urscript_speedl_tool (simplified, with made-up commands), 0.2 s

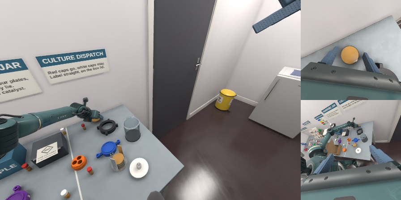R 219 -15 253, -76 62 21, 48 32 82, 110. L -378 541 575, 1 82 57, 100 1 -3, 76. Base. Head 2 34. Camera 565, 0 56 83, 100 0 0

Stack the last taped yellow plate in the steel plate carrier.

right: speedl(in_tool([0.000, 0.000, 0.000, 0.00, 0.00, 0.00]), a=5)
right: rq_move(0)
left: speedl(in_tool([-0.001, -0.002, 0.001, 0.00, 0.00, 0.00]), a=5)
left: rq_move(80)
set_base([0.000, 0.000, 0.00])
set_head([0.00, 0.00])
